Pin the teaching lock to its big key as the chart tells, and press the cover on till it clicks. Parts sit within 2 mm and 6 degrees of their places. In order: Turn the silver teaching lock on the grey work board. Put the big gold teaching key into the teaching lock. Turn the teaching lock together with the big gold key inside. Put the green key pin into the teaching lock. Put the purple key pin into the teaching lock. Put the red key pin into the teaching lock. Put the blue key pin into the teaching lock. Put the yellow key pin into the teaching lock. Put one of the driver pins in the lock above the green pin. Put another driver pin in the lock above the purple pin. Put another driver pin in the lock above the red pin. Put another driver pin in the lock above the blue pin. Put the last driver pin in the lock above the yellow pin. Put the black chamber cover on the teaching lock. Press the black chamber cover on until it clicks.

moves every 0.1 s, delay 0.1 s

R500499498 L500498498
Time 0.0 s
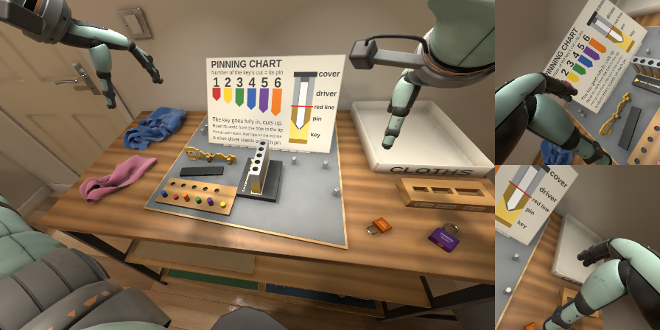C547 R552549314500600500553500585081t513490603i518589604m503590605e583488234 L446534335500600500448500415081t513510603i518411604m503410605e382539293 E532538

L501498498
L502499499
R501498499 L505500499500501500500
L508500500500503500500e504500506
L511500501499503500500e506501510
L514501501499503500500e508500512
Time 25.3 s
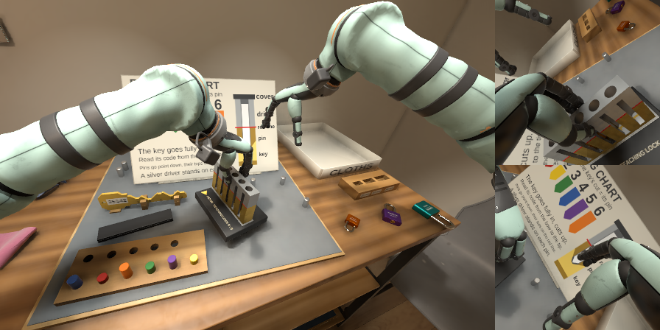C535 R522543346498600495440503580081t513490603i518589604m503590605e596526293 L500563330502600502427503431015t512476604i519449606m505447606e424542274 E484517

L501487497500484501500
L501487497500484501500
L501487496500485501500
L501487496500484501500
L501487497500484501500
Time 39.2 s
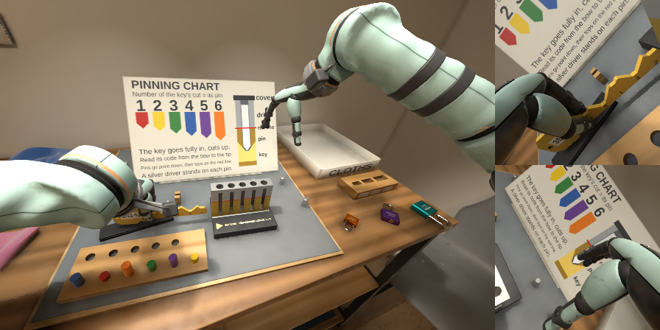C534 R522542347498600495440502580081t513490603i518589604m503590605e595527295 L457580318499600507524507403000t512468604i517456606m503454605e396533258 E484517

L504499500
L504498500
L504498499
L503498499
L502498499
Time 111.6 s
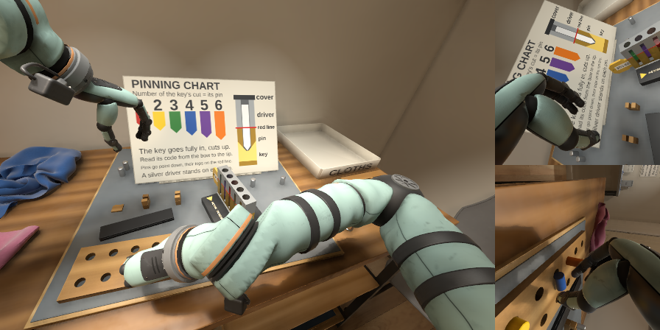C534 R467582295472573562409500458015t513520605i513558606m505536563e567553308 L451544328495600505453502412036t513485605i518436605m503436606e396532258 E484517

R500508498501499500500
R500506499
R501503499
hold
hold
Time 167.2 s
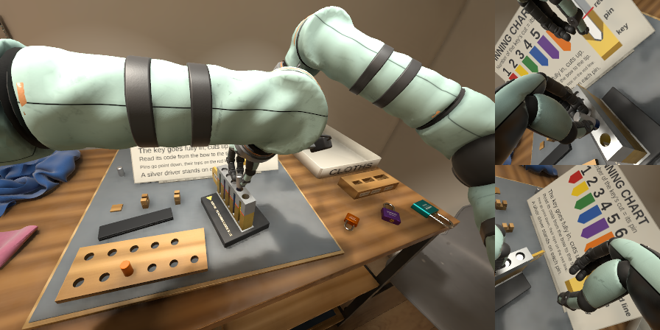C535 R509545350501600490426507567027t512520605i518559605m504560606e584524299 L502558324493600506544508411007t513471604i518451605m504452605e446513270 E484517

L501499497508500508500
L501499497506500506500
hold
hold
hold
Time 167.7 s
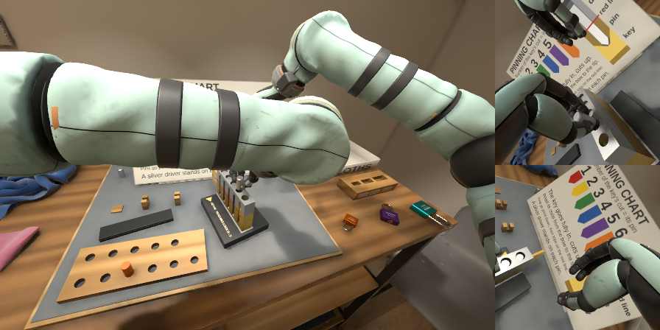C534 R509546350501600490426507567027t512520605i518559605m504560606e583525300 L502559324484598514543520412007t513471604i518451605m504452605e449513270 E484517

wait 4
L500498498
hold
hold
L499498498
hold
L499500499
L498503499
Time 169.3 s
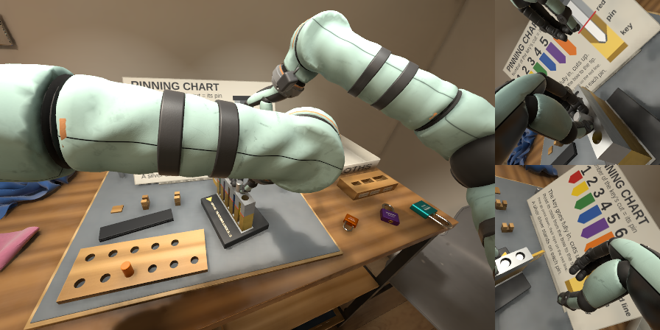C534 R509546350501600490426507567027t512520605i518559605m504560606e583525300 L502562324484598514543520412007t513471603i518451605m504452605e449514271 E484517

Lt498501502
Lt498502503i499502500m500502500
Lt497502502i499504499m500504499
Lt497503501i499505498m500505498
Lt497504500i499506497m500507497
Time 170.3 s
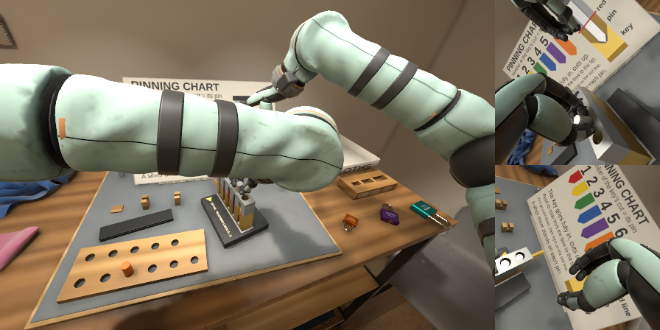C534 R509546350501600490426507567027t512520605i518559605m504560606e583525300 L502562324484598514543520412008t512475603i518454603m504455603e449515271 E484517

Lm500498502
Lt499496500i500498502m499497504
Li499497502m498497504
Li498498501m498498503
Li498500499m499500500
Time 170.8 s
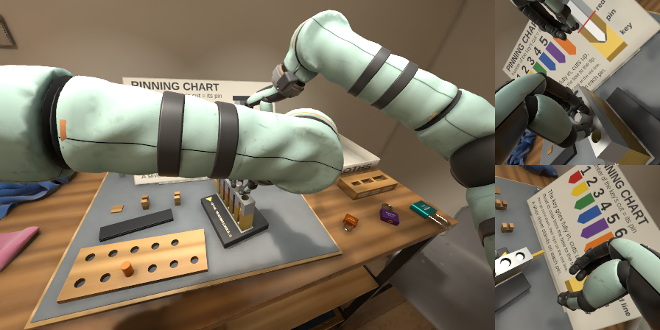C534 R509546350501600490426507567027t512520605i518559605m504560606e583525300 L502563324484598514543520412010t511472602i518449607m503450608e449515271 E484517

Lt500498499i500502498m501502498
hold
Lt500498500
Lm501500499
Lt500505501i500497500m500497499
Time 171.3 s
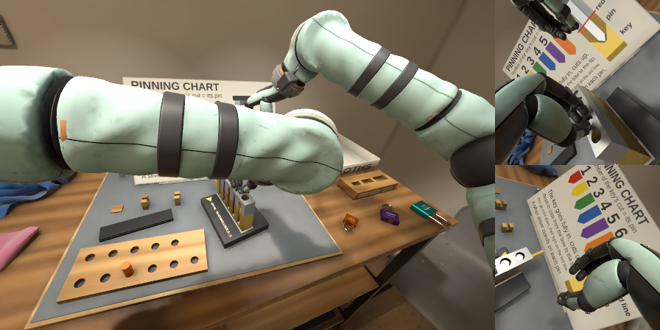C534 R509546350501600490426507567027t512520605i518559605m504560606e583525300 L502563324484598514543520412005t511469602i518451605m503452606e449515271 E484517

Lt500505502
hold
Lt501505503m500499500
Lt501508504
Lt502508503
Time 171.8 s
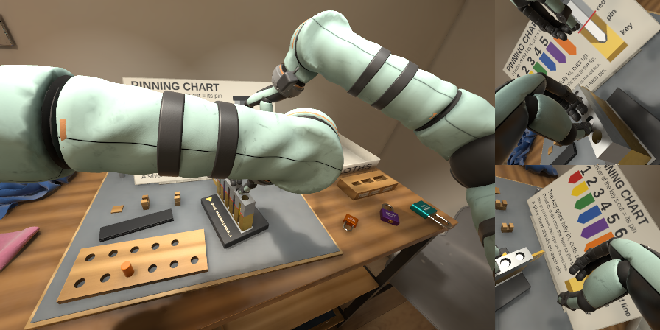C534 R509546350501600490426507567027t512520605i518559605m504560606e583525300 L502562324484598514543520412011t511472604i518448605m503449605e449515271 E484517

Lt502512503
Lt502514502
Lt502515501
Lt503515499
Lt503514498
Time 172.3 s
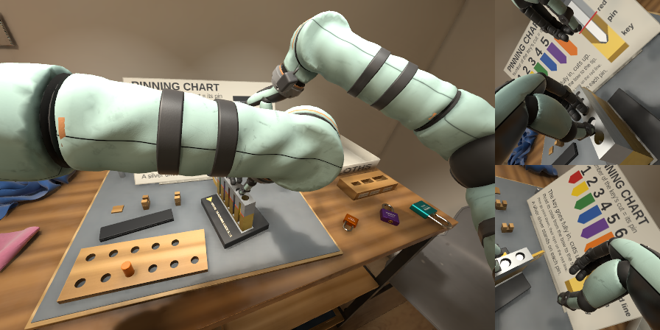C534 R509546350501600490426507567027t512520605i518559605m504560606e583525300 L502562324484598514543519412019t513480605i518448605m503449605e449515271 E484517

Lt502506498
Lt499493499
L499497498t498493500i500493500m500493500
L499491498t499497501i500492500m500491500
L499484499i500494500m500493500
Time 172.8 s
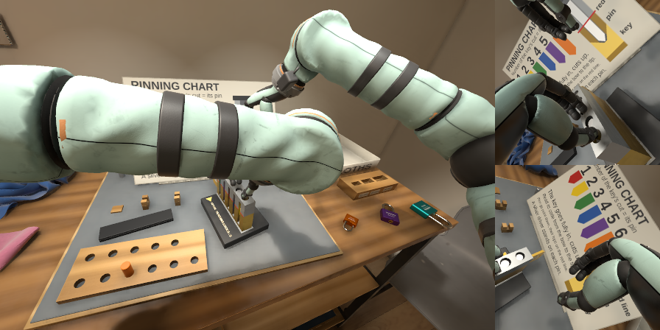C534 R509546350501600490426507567027t512520605i518559605m504560606e583525300 L502561324484598514543520412024t513480604i518443605m503443605e449514270 E484517

L499477499500501500500
L498473498
L489480502499502499500
L477491508499503499500
L463497514498505499500
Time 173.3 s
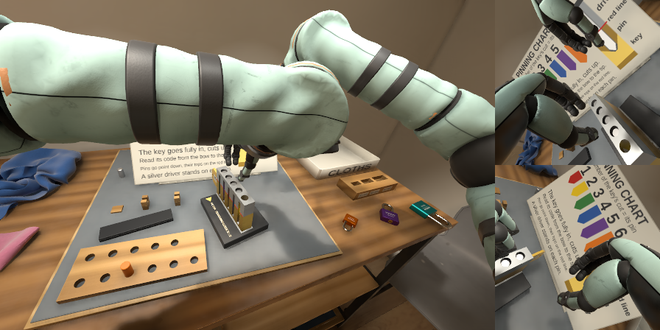C534 R509546350501600490426507567027t512520605i518559605m504560606e583525300 L497552326485598513540518410028t513481605i518441605m503440605e443511269 E484517

L453499518498506498500
L449499519498506498500e455523503
L450498519498505499500
L450498519498505499500
L450498519498506498500
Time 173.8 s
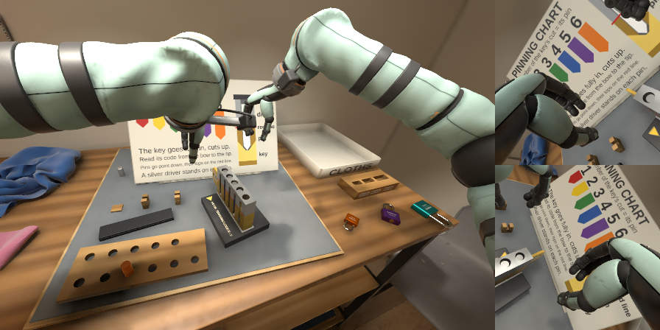C534 R509546350501600490426507567027t512520605i518559605m504560606e584525299 L471551337489599510530513406028t513481605i518441605m503440605e420520268 E484517

L449499519498506498500
L449499519498506498500
L450499519498506498500
L450498520498506499500
L450498519498506499500
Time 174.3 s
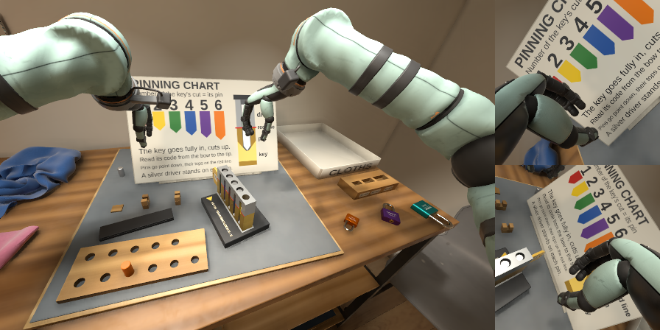C534 R509546350501600490426507567027t512520605i518559605m504560606e584525300 L443551349494600506519507402028t513481605i518441605m503440605e407529264 E484517

L451499519499506499500
L455504518499505498500
L460510515498505498500
L474524509498506499500
L489539504499506499500
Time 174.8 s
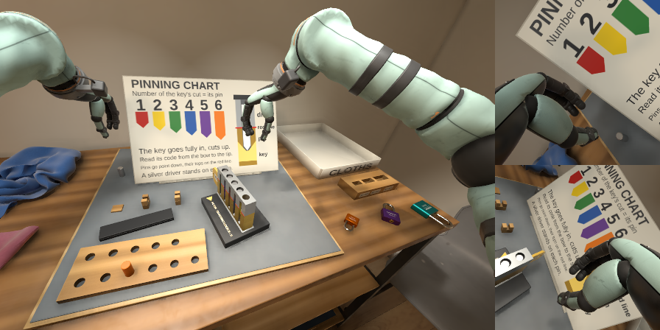C534 R509546350501600490426507567027t512520605i518559605m504560606e584525300 L420557358498600502508502400028t513481605i518441605m503440605e404536265 E484517

L497544500499505499500
L500542499499505499500
L500532498499504499500
L501522498
L501511498
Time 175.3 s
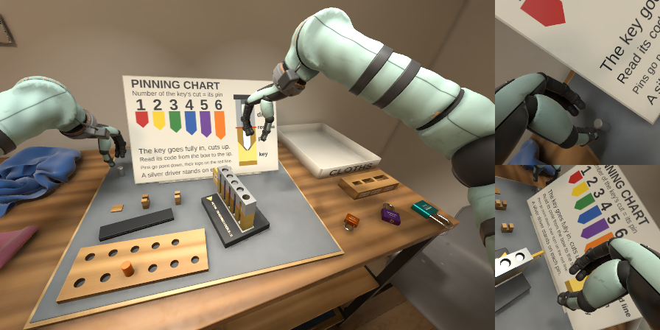C534 R509546350501600490426507567027t512520605i518559605m504560606e584525299 L419578358500600500501500400028t513481605i518441605m503440605e401547264 E484517

hold
hold
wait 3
L501498499
hold
hold
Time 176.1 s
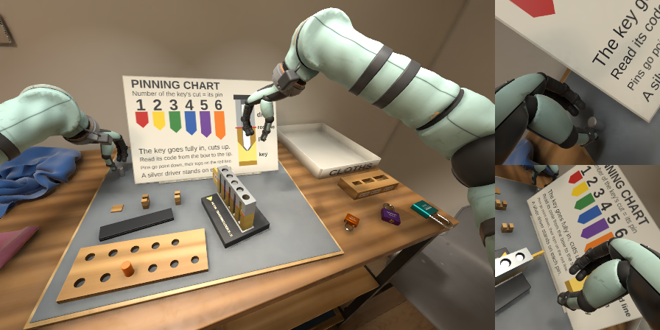C534 R509546350501600490426507567027t512520605i518559605m504560606e584525299 L419579358500600500501500400028t513481605i518441605m503440605e401548264 E484517

L501504498
L501510498
L501512498
L501510498
L501505499
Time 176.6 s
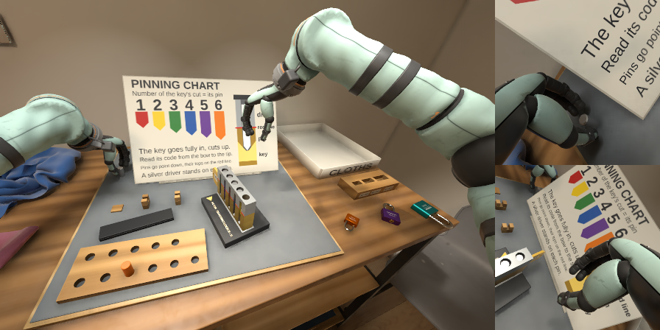C534 R509546350501600490426507567027t512520605i518559605m504560606e584525299 L420584358500600500501500400028t513481605i518441605m503440605e400551263 E484517

hold
hold
hold
Lt501490500i500509501m500511501
hold
Li500509500m500509500
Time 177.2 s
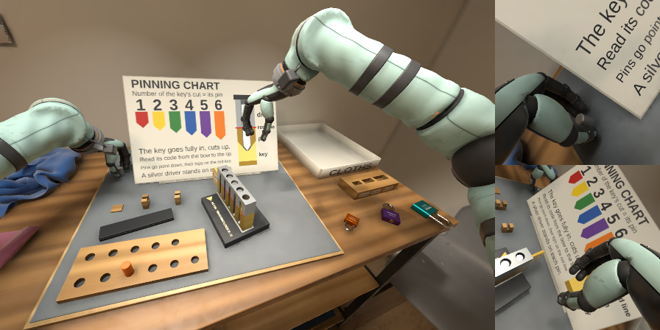C534 R509546350501600490426507567027t512520605i518559605m504560606e584525299 L420585358500600500501500400015t514475605i518446606m503448606e401551264 E484517

Lm500504499
hold
Lt499498499m500502499
Lt499497499i500502499m501503499
Lt499496498i500502498m501503498
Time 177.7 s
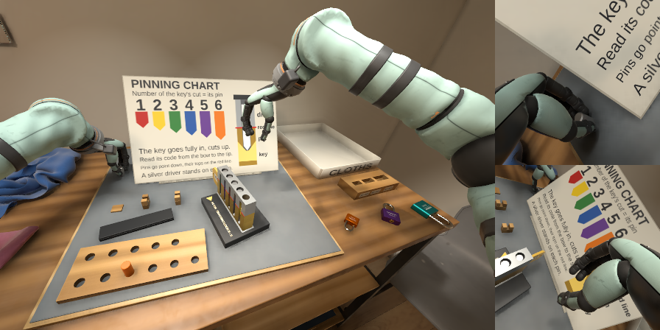C534 R509546350501600490426507567027t512520605i518559605m504560606e584525299 L420585358500600500501500400009t514472605i518451606m503452606e401551264 E484517

Lt499495499i500503498m501504498
Lt499494498
hold
Lt499493499i500501501m499503499
L501497498t499492499m498503499
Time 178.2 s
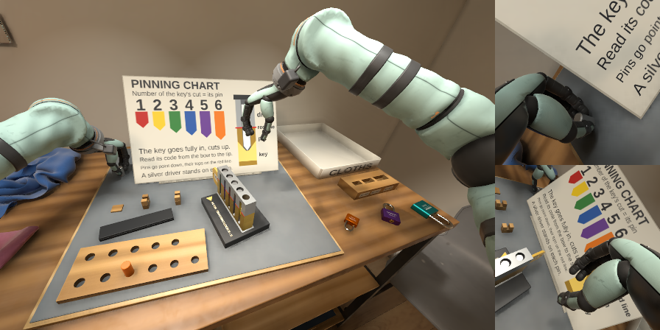C534 R509546350501600490426507567027t512520605i518559605m504560606e584525299 L420585358500600500501500400008t513472604i518451605m504452605e401551264 E484517

L501489498
L501480496
L503474487500503500500e496486497
L506470477500507501500
L508466468500509500500
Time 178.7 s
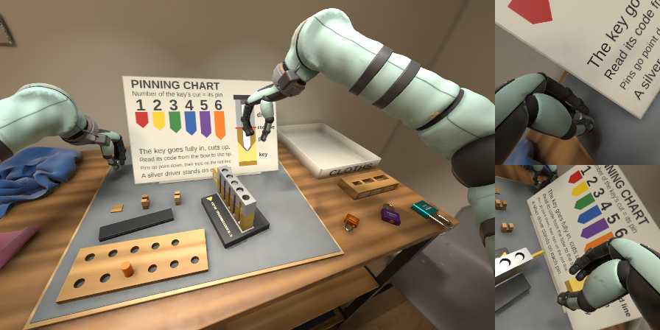C534 R509546350501600490426507567027t512520605i518559605m504560606e584525299 L421575353499600500496500400006t513470605i518451606m502452606e397546261 E484517

L510463461499511500500
L511462458499512500500
L513464459499513499500
L521471465499513499500
L531478473499513500500
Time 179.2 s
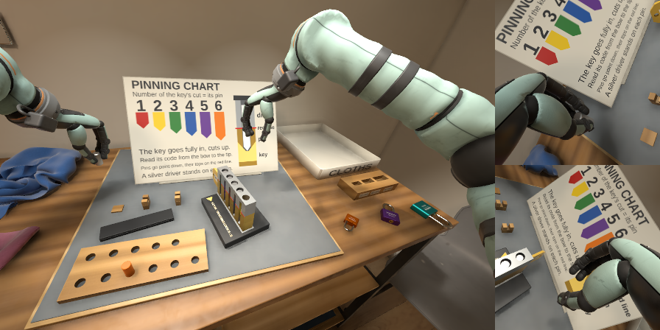C534 R509546350501600490426507567027t512520605i518559605m504560606e584525300 L429557333500600501474501404006t513470605i518451606m502451606e388538250 E484517

L542487482499512500500
L552495488499512500500
L556498490499513500500
L555498491499512499500
L555498491500512499500
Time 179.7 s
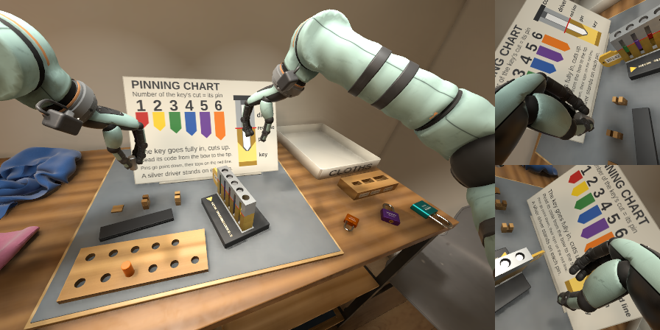C534 R509546350501600490426507567027t512520605i518559605m504560606e584525300 L456554326499600500452499412006t513470605i518451606m502451606e395535257 E484517

L555498491500512499500
L554499491500512500500
L554498491500512500500
L554498491500512499500
L554499490500512499500
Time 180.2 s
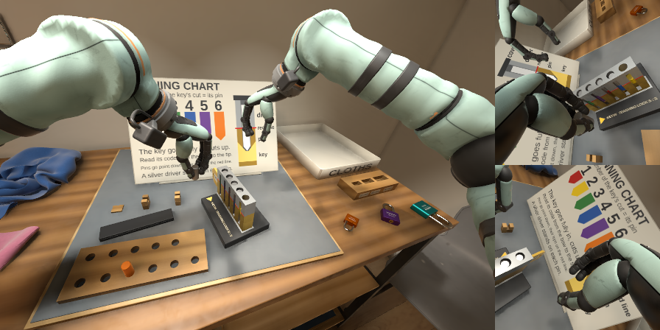C534 R509546350501600490426507567027t512520605i518559605m504560606e584525300 L487554322499600499433499426006t513470605i518451606m502451606e412534269 E484517

L549499491500511499500
L541499493501510499500
L525502495501507500500
L510506496
L502509498500501499500
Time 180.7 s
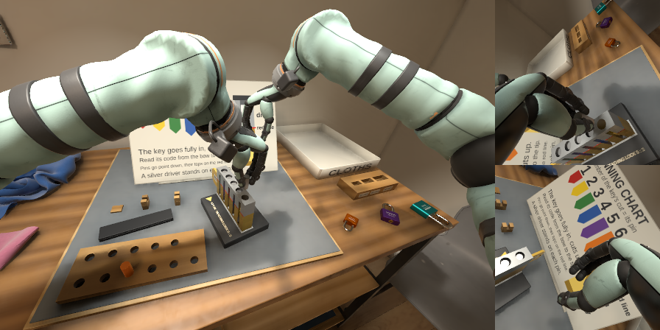C534 R509546350501600490426507567027t512520605i518559605m504560606e583525300 L505556319498600500423499437006t513470605i518451606m502451606e424534274 E484517

L499509499
L499504498
L499500498
hold
hold
hold
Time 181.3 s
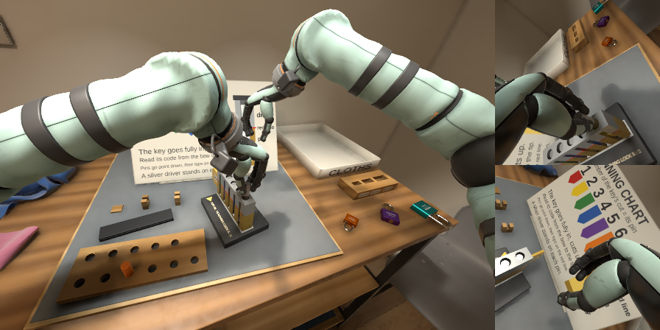C534 R509546350501600490426507567027t512520605i518559605m504560606e584525300 L505558319499600500422499437006t513470605i518451606m502451606e424537274 E484517

hold
L499499499
L498499499
hold
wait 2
L500500497502500497500
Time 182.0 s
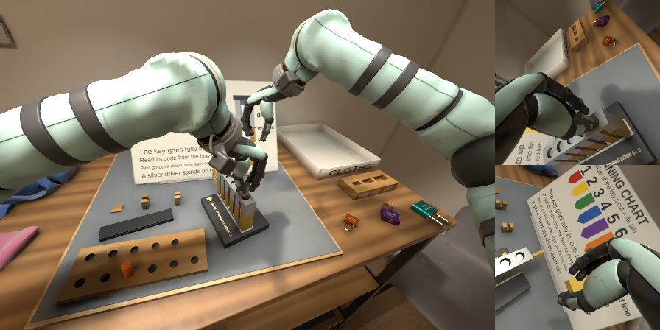C534 R509546350501600490426507567027t512520605i518559605m504560606e584525300 L505559319499600500422499437006t513470605i518451606m502451606e424537274 E484517

L499501496503500495500
L499502496502500496500
L499504497501500498500
L499504498501500499500
L500504499
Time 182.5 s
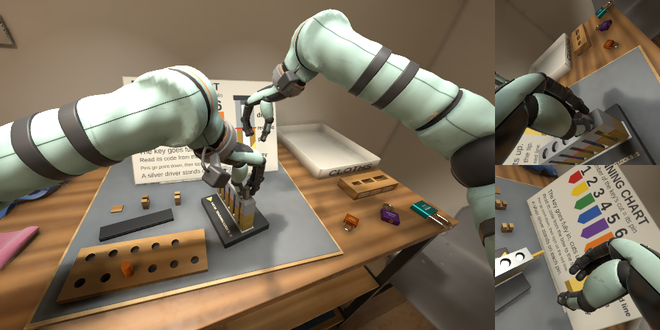C534 R509546350501600490426507567027t512520605i518559605m504560606e584525300 L505561318505600503422506437006t513470605i518451606m502451606e420541274 E484517

L500502499
hold
hold
hold
Lt498507500i500499500m500499500
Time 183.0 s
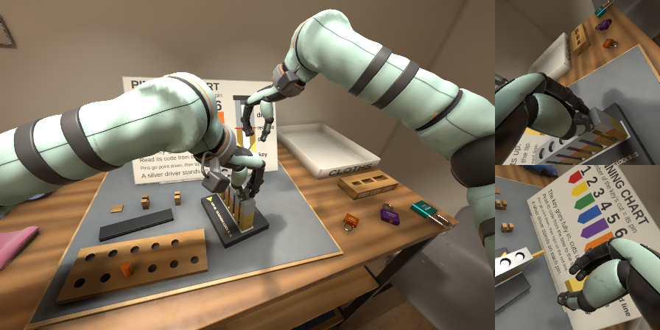C534 R509546350501600490426507567027t512520605i518559605m504560606e584525300 L505562318505600503422506437006t513470605i518451606m502451606e420541274 E484517

Lt498513499i500498500m500498500
Lt498513498i500497500m500497500
Lt499507499i500498500m500498500
Lt500498500m501499500
Lt500494501
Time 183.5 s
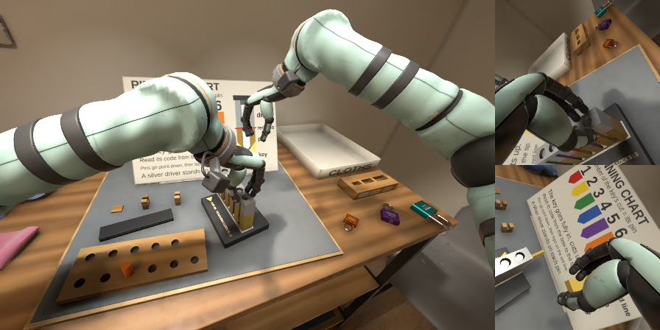C534 R509546350501600490426507567027t512520605i518559605m504560606e584525300 L505562318505600503422506437020t511482604i518448606m502449606e420541274 E484517

Lt500493501m501500500
hold
Lm501500500
hold
hold
L499490498t501503500i500495500m500494500
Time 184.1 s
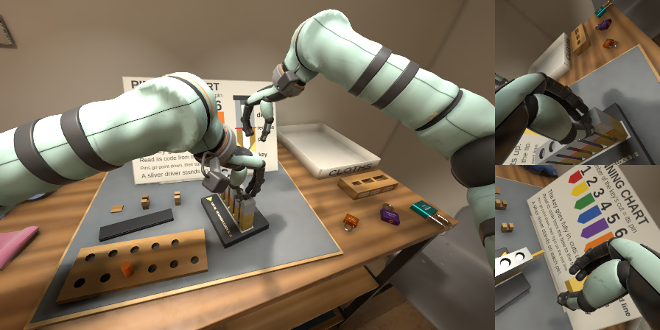C534 R509546350501600490426507567027t512520605i518559605m504560606e584525300 L505562318505600503422506437014t511475605i518448606m503449606e420541274 E484517

L498482498500499500500t501509500i500489500m500489500
L493482499500496500500t501513500i500486500m500485500
L486486499500492500500
L477492499500487500500
L472497499500483500500
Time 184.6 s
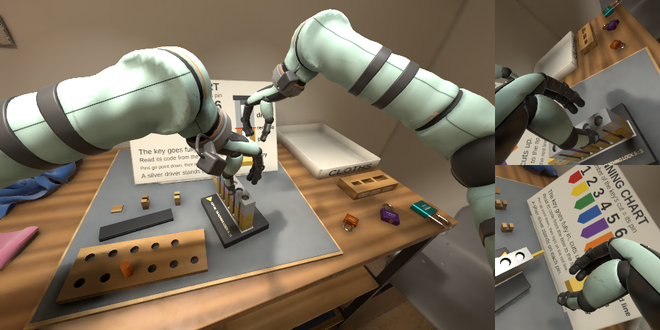C534 R509546350501600490426507567027t512520605i518559605m504560606e583525300 L501555318505600503429506430040t512487605i518434606m503433606e416535271 E484517

L471501498499481500500
L471504498499481501500
L473508499500482501500
L474512499500482501500
L474513499499481500500
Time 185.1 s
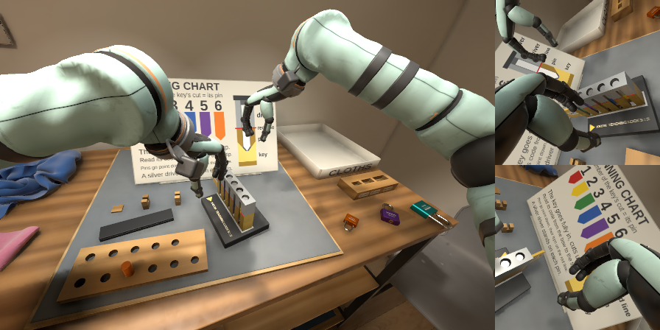C534 R509546350501600490426507567027t512520605i518559605m504560606e584525300 L485558318503600504458505410043t512488605i518433606m503432606e406532265 E484517

L474513499499481500500
L474513499499482501500
L474513499499482501500
L474513498500482501500
L475513499500482501500
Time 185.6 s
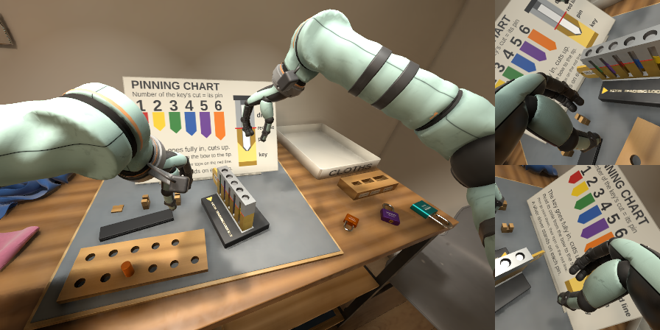C534 R509546350501600490426507567027t512520605i518559605m504560606e584525300 L470567318502600504492504400043t512488605i518433606m503432606e400531260 E484517

L475513499499481501500
L475513499499481500500
L475513499500482501500
L475513499500482501500
L477511499499483501500
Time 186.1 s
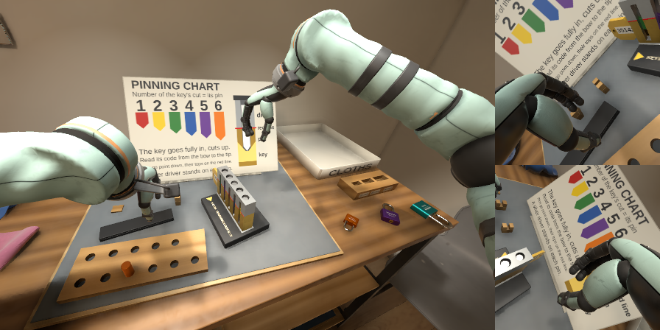C534 R509546350501600490426507567027t512520605i518559605m504560606e584525300 L456575318500600503528503404043t512488605i518433606m503432606e397530257 E484517

L481511499499486501500
L489512499500492500500
L495512498500497500500
L498507498
hold
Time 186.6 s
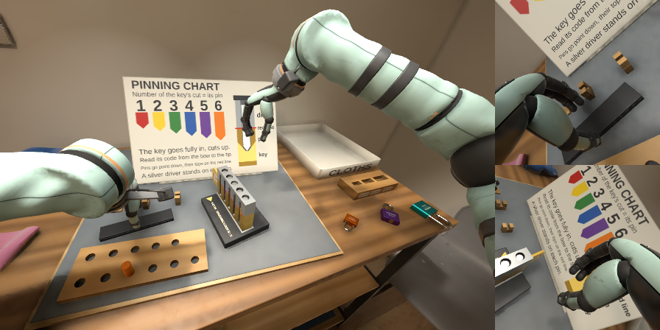C534 R509546350501600490426507567027t512520605i518559605m504560606e584525300 L449582318499600502544502410043t512488605i518433606m503432606e396532257 E484517

L501499499
hold
hold
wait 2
L501498499
hold
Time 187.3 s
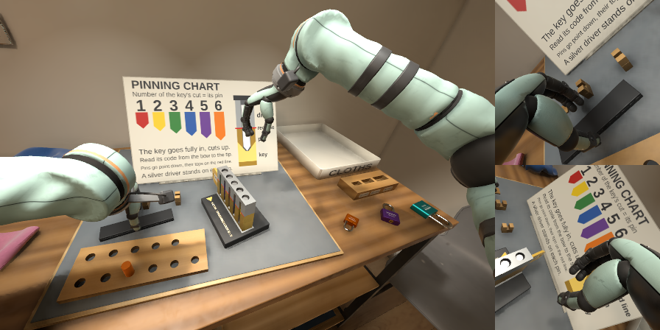C534 R509546350501600490426507567027t512520605i518559605m504560606e584525300 L449583318499600502544502410043t512488605i518433606m503432606e396532257 E484517

hold
hold
L500504499
L499509499
L499511499501499500500
L499510499
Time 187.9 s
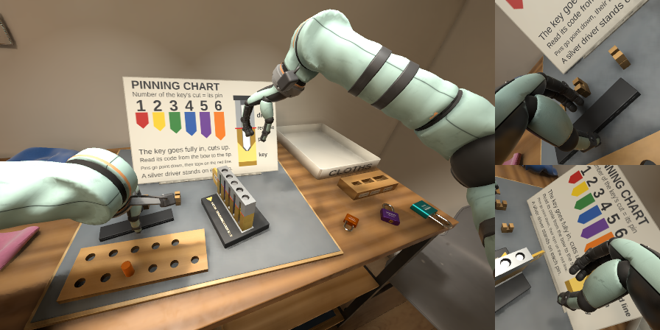C534 R509546350501600490426507567027t512520605i518559605m504560606e584525300 L449586318499600502544503410043t512488605i518433606m503432606e396534258 E484517

L500505499
hold
hold
Lt501501500
Lt501499500i500506500m500505500
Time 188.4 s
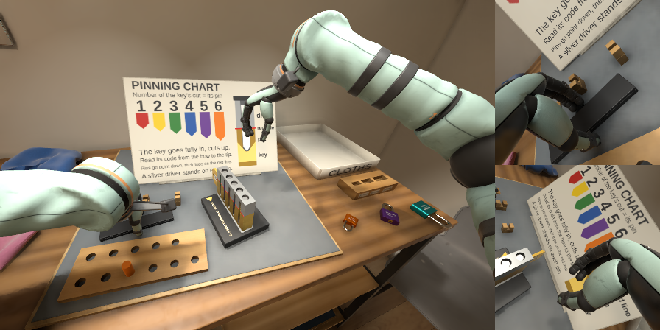C534 R509546350501600490426507567027t512520605i518559605m504560606e583525300 L449587319499600503545503411043t512488605i518433606m503432606e396534258 E484517

Lt502491500i500511500m500511500
Lt503487500
Li500506499
hold
hold
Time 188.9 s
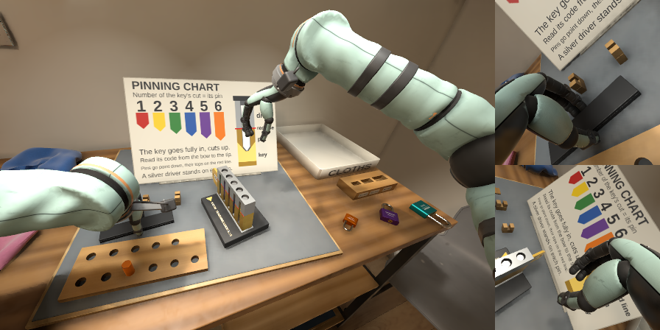C534 R509546350501600491426507567027t512520605i518559605m504560606e583525301 L449587319499600502545502411029t512485605i518444605m503443606e396535258 E484517

Li499502500
hold
Li499503500
hold
Li500503499
Li501503499
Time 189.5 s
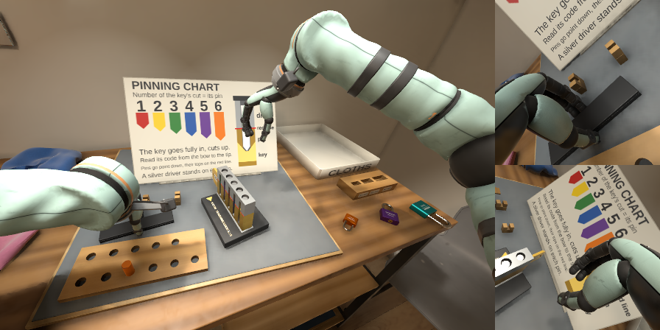C534 R509546351501600490426507567027t512520605i518559605m504560606e583525301 L449587319499600502545502410029t512486606i517445606m503443606e396535258 E484517

Li502502499
Li502502499
hold
L499498501i499501499
L500493501i498500499
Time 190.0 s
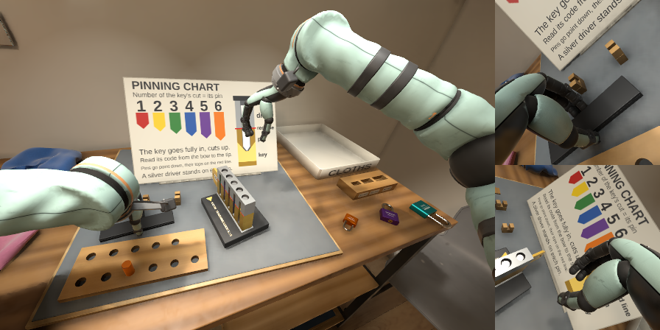C534 R509546350501600490426507567027t512520605i518559605m504560606e583525300 L449587319499600502545502411028t513485606i519445605m503443606e396534258 E484517

L501484500501501501500i496501499m500501499
L504478498501503501500t501492499i497504500
L510478499500509500500i498507500m500504498
L515482502500514500500i500510500m500505498
L517486504500516500500i502512499m500505498
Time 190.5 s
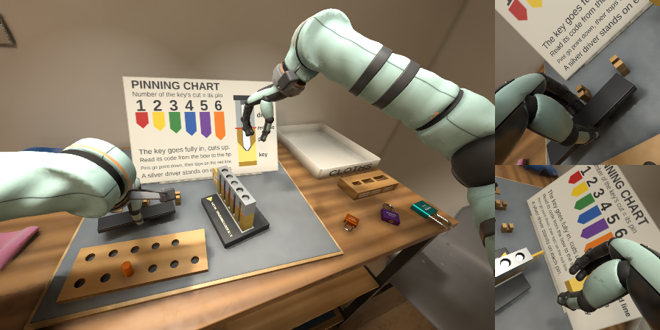C534 R509546350501600491426507567027t512520605i518559605m504560606e584525300 L452579319499600503536503407027t515482606i515442606m503443605e396531257 E484517

L519487504500517500500i503513497m501505498
L520487503500518500500
L520486503500518499500
L520486503500518499500
L519486503501518500500
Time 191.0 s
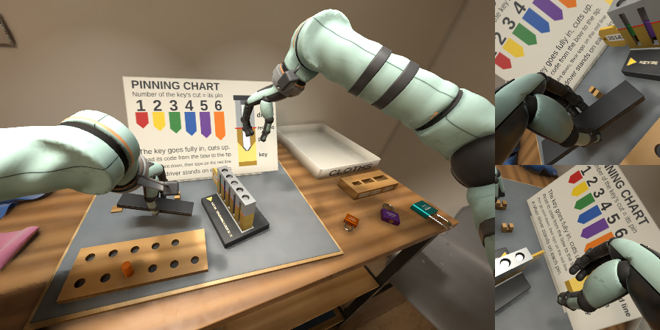C534 R509546350501600490426507567027t512520605i518559605m504560606e584525300 L463572322500600503503503400027t514486606i519447606m504445604e399532260 E484517

L519486503501518500500
L520487503500518499500
L520487503500518499500
L520486504500518500500
L520486504500518500500
